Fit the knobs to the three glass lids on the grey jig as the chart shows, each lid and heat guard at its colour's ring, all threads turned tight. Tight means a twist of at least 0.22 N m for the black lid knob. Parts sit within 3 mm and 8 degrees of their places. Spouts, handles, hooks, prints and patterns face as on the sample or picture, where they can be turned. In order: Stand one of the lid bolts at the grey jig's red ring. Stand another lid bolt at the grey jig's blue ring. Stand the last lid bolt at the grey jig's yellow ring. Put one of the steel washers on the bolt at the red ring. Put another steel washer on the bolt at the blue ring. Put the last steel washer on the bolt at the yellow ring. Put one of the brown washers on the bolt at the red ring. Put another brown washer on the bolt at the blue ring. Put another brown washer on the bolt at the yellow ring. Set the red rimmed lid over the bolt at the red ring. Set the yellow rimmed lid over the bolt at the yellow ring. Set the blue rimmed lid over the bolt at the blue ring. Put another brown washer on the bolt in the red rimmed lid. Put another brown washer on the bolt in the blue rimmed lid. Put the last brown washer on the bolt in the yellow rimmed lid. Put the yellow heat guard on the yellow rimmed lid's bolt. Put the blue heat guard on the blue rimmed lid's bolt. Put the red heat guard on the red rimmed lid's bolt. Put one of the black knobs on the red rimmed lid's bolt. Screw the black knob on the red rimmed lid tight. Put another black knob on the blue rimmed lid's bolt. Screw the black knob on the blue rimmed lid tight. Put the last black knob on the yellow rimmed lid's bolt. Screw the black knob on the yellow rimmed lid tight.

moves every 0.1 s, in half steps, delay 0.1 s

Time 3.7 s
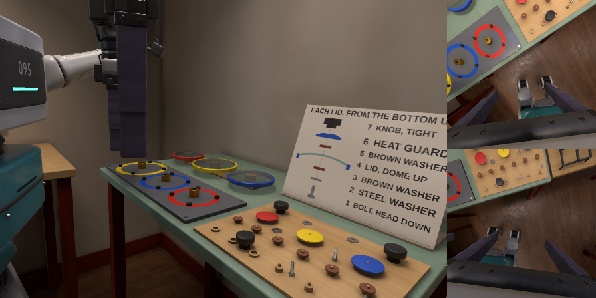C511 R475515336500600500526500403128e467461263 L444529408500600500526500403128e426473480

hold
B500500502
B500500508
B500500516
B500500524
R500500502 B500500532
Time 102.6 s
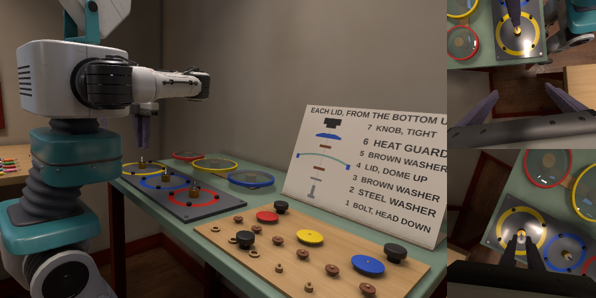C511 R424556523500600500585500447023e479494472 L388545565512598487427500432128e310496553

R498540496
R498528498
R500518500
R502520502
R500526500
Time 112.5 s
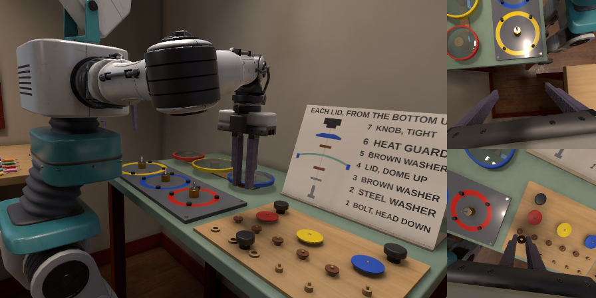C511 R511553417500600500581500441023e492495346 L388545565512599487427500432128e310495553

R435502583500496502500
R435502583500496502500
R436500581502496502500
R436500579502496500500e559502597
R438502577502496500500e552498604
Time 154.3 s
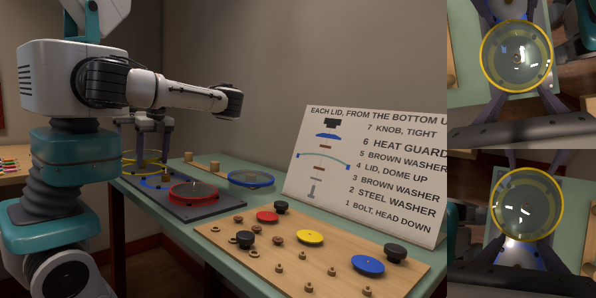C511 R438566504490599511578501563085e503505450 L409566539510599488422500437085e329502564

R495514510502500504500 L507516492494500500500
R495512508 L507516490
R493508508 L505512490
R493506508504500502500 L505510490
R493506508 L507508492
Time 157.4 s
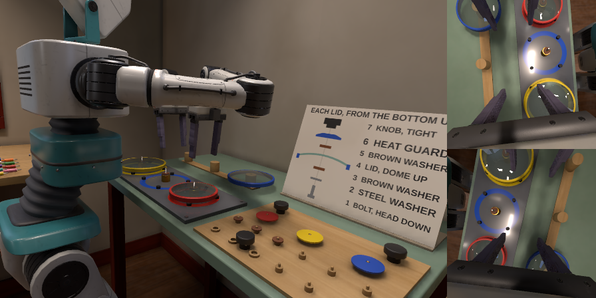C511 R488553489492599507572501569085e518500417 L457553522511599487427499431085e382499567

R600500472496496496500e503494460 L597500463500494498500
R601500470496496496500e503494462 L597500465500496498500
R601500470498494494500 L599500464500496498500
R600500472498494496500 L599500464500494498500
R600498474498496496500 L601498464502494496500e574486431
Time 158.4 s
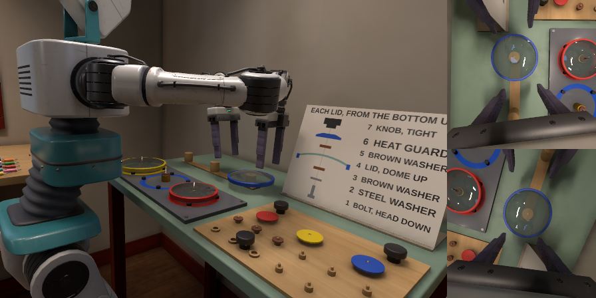C511 R542558473497600501566501576085e519499403 L509558501512599488434499425085e429497528

R512544499 L514546499
R502528500 L502528502
L502508502
hold
hold
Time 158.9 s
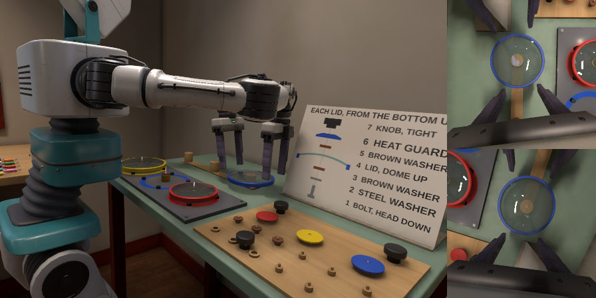C511 R544564473498600501565501576085e519501403 L511564501514598488434500425085e429501527

hold
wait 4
R500520502 L500522500
R500540502 L500540500
R496544506 L504542498
R493532508 L506532494
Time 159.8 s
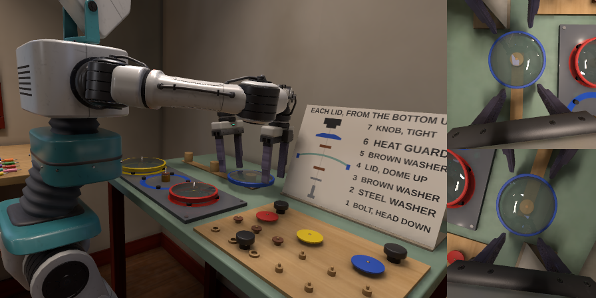C511 R544568473498600501565501576085e518503403 L511568501514598488434500425085e429503526

R489518509 L511518491
R487506509 L511506489
R491500507 L507500492
L507498492
R491490509 L507488492
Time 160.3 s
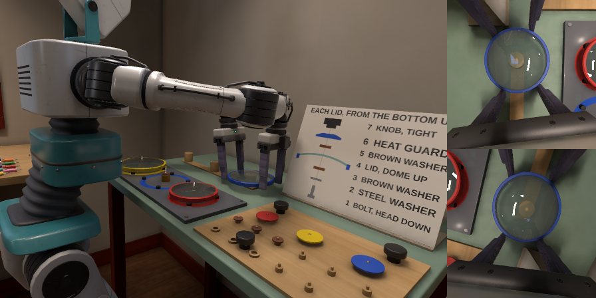C511 R543572474499600500566501575086e518505404 L513573500513599489434500425085e431505522

R491476509 L507474492
R489454507 L505452492
R481440507 L497436492498500498500
R452448504502502502500 L471446492498502498500e480472547
R420468502502504502500 L438466491498504496500
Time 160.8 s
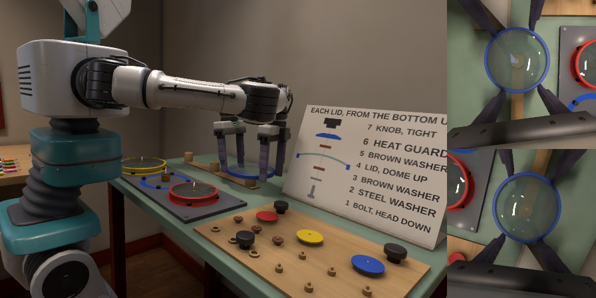C511 R542564474499600500566501575086e519502404 L512565500512599490434500425086e430501524

R400486500502504502500e500490478 L421482490496506496500
R394494500502506502500e499494482 L415490489496506498500
R392498500502506502500 L413494489496506500500
R392498500502504504500 L411494489496508500500
R392498500502504504500 L411494489496508498500
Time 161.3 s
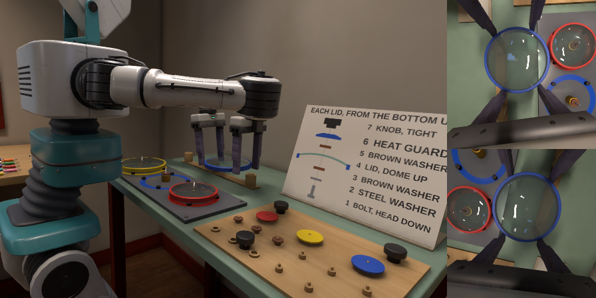C511 R519560473501600500570500571086e518500398 L490561500512599490431501428086e417501545

R392498500502504504500 L413494487496508498500e444502550
R392498500502504504500 L413494487494508500500e444502544
R392498500504504504500 L413496487494508500500e445502540
R392500500504504504500 L413496487496508498500
R394500500502504504500 L413496487496508498500
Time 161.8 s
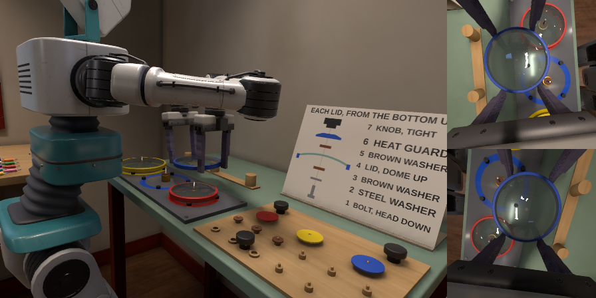C511 R489560470500600500575500567086e519501403 L463561500511599489426501433086e399501560

R396500500502506504500 L415496489496508498500
R402506502 L421502490496508500500
R430520503504502502500 L447516490496506500500
R461530505 L477528488
R481522507 L497520490
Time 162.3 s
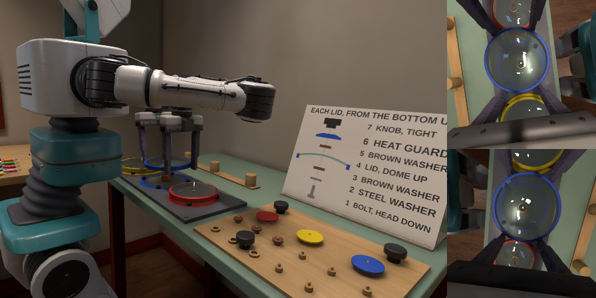C511 R468562469500600500578500563086e518503413 L443563500510599489423501436086e388503565

R489508507502498504500
L505496490
L505494490496502496500
hold
L507496490
hold
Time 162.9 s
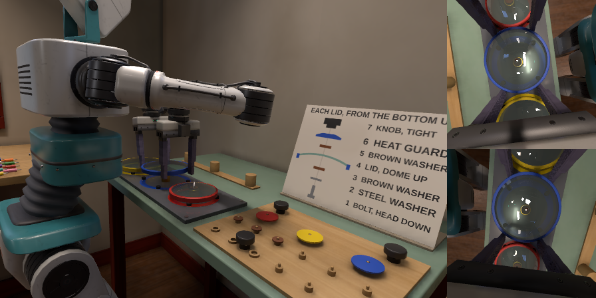C511 R467565469500600500578500563086e518505414 L442566499509599488423500436086e387505565

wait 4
R493508508506498504500 L507500490498502498500
R493518508508498507500 L507506490502502500500
R493520508508498507500 L507508490
R493514508 L507508490
R491510509 L505508492
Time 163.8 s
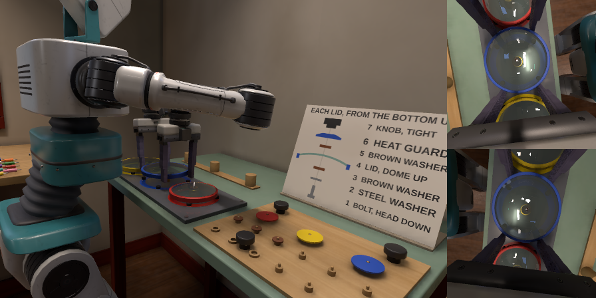C511 R467569469497600502578501563086e518507410 L442568499507599491423500436086e389506564

R493508510 L507506492
hold
R493500508 L507498490498502498500
L507496490
L507496490496502496500
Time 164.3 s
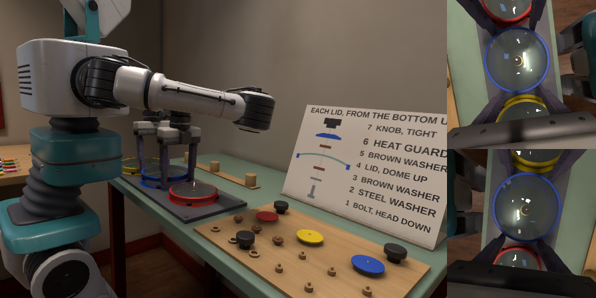C511 R467571469497600502578501563086e518508410 L442570499507599491423500436086e389506564

hold
R493500508
R493506508 L507502490
R493512508 L507508490
R493514510 L507512490
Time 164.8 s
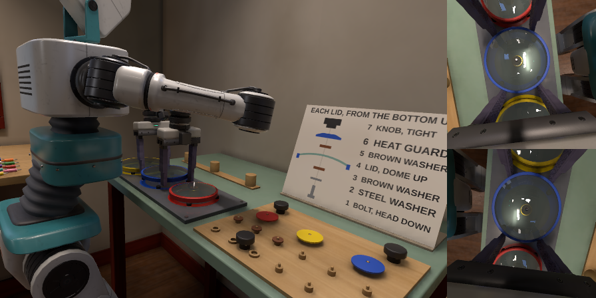C511 R467572469497600502578501563086e517509410 L442571499507599491423500436086e389507564

R495512508504498502509 L507512492496502496509
R500506502 L502506498
R504498496 L496494502
R505476492 L494474506
R505452492500500500500 L495454508
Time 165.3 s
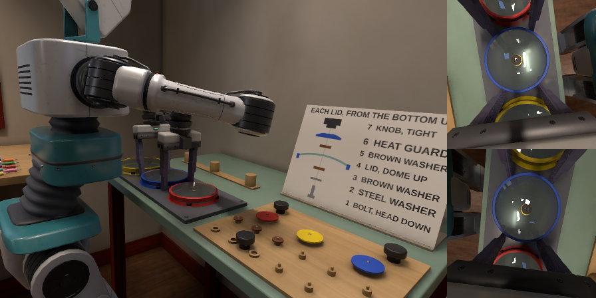C511 R467573468496600504578501563095e518509407 L441572500509599489422500437095e387507565

R507424492500502500500 L498426504
R511408489500506500460 L496406506500500500465e502440504
R529428466498518500460e503454456 L480408521e477444508
R547456443498528500460 L463426543
R555480432498534500500 L449456564498498500500
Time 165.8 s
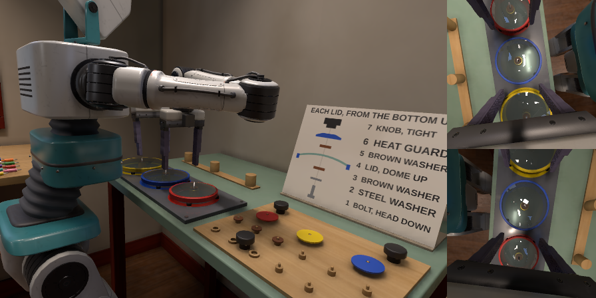C511 R471555464497600504581500558095e519500403 L439553502509599489422501437087e385497566

R556496428496536500500 L438484577
R558500430496536500464 L431498583
R560500430498536500500 L431500583500498500500
R558500428498538500500 L432498581500496500500
R558500428496538500500 L431496583
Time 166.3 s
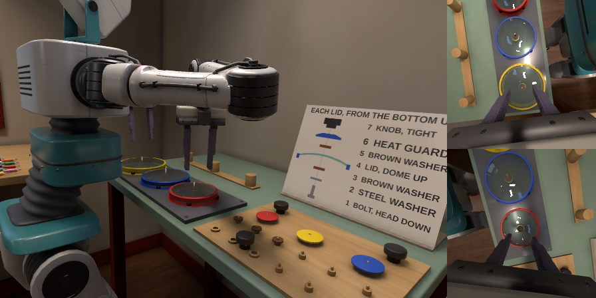C511 R488553443497600504597501524043e509497366 L421547525511599488424501435060e347497570

R558500430496536500500 L431496583500498502500
R558500430496536500500 L433498583
R558500430498536498500 L433498583500498500500
R558500430498536498500 L431496583500496500500
R558500430498536500500 L431496583
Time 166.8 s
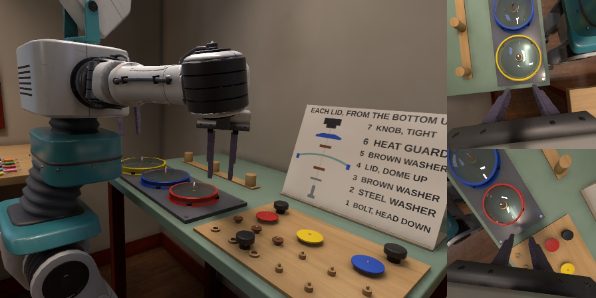C511 R502553426498600503600502493040e496495350 L404546546511599487425500434060e324497562

R558500430496536500500 L438498579500498500500
R558502428496536500500e462498471 L449498562
R558500428496536498500e464504473 L462498545
R558500430498536498500e467498479 L482500523
R558502430498536500500e477496486 L495500508
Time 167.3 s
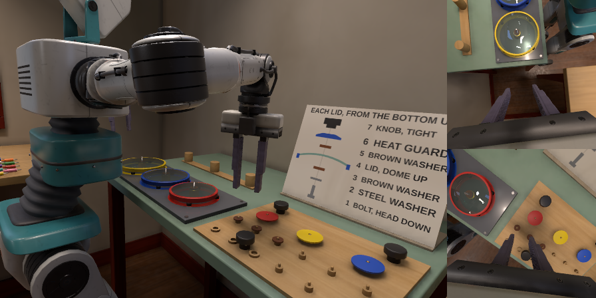C511 R518553406499600502591501459040e483494339 L389545564512598487426500433060e310495553

R558506430498536500500
R553514436498534498500
R535536457498522498500
R516556479498510500500
R506548494
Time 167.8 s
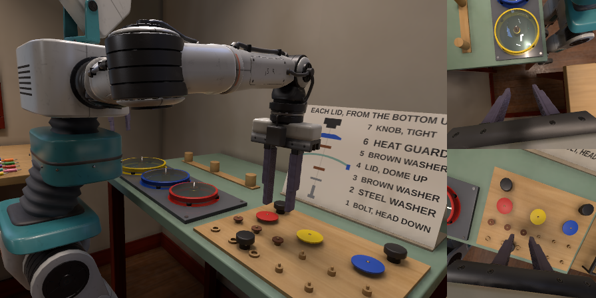C511 R532557389499600501575501434040e478493336 L388545565512598487426500433060e310495553

R502528500
hold
hold
R500500500
hold
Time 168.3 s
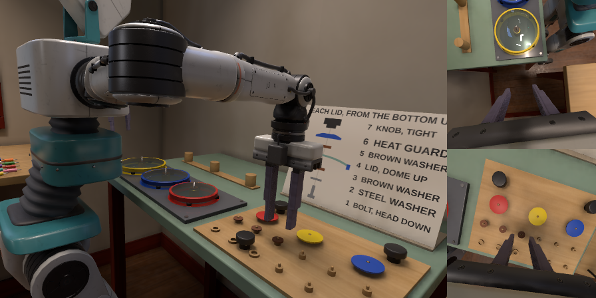C511 R533564388499600500574501433040e479492337 L388545565512599487426500433060e310495553

R500502500
R500512502
R500526502
R498534500
R498536500
R500530500
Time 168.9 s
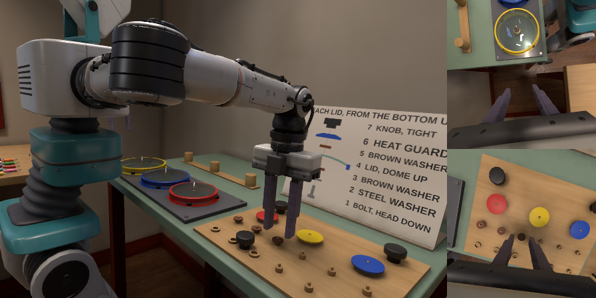C511 R532570389499600500574501433040e479492337 L388545565512599487426500433060e310495553

R500520500
R500510500
hold
hold
R500500500500500500480
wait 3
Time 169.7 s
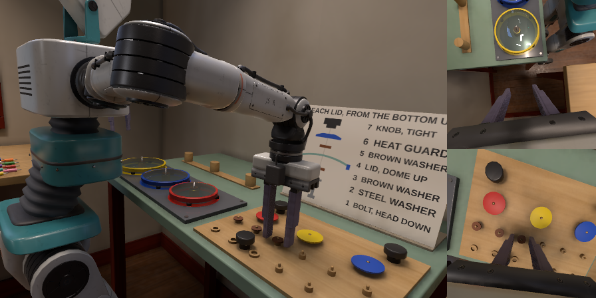C511 R532574389499600500574501433040e480492337 L388545565512599487426500433060e310495553

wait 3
R500500500500500500496
hold
hold
R500488500
R500470500
R500444500
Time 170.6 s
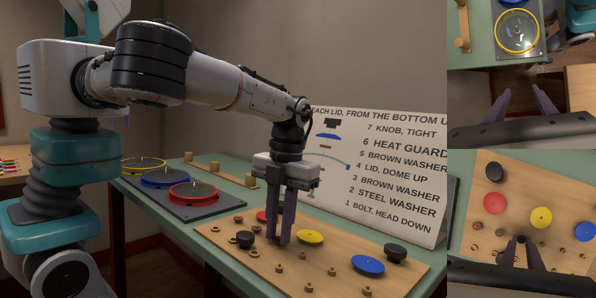C511 R532572389499600500574501433023e479492337 L388545565512599487426500433060e310495553

R498424504e494510496
R484418519
R471424538500498500500
R453454561498494500500
R440486576500494502500
